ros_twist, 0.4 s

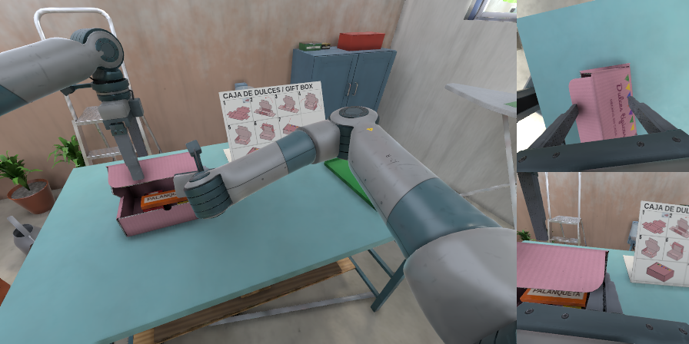R 675 -58 926, 90 -3 -43, -5 -100 -3, 2. L 684 92 986, -8 0 -100, 100 -2 -8, 112. Base. Head -21 37. Camera 133 -30 1315, 74 -28 -61, -35 -94 0

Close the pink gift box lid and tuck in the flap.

right_twist: {linear: {x: 0.001, y: 0.001, z: 0.000}, angular: {x: 0.01, y: -0.01, z: 0.00}}
right_gripper: {position: 0.019}
left_twist: {linear: {x: 0.000, y: 0.000, z: 0.000}, angular: {x: 0.00, y: 0.00, z: 0.00}}
left_gripper: {position: 0.111}
cmd_vel: {linear: {x: 0.000, y: 0.000}, angular: {z: 0.000}}
head: {pan: 0.00, tilt: 0.00}
